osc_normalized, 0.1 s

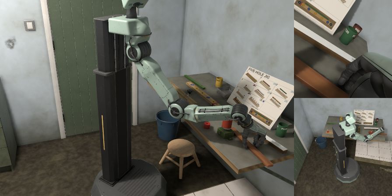R 770 103 23, 1 2 -100, 65 76 3, 48, tips 20 22 149, 30 89 150, 8 89 150, -13 48 80. Base. Camera 936 -1196 854, -50 75 -43, 83 56 2

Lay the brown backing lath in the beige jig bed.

[0.001, 0.000, -0.004, 0.000, 0.000, 0.000, 0.19, 0.000, 0.000, 0.000, 0.000, 0.000, 0.000, 0.000, 0.000, 0.000, 0.000, 0.000, 0.000, 0.000, 0.000, 0.000]
